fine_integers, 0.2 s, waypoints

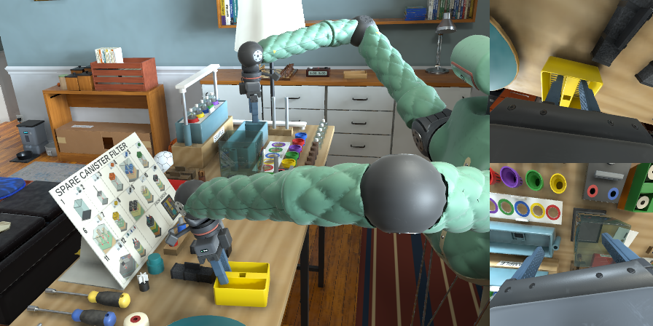R 641 -476 247, 0 0 -100, 0 100 0, 110. L 776 167 51, -26 5 -97, -20 -98 0, 31. Base. Camera 755 1066 717, -4 -92 -39, -100 7 -5
64079,-47551,24699,5,-31395,-31,11000,77630,16726,5144,-30746,3093,4099,3098,0,0,0

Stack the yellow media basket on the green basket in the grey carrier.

64019,-47579,24718,2,-31408,-18,11000,77608,16733,4873,-30764,3095,4063,3098,-1,-1,0
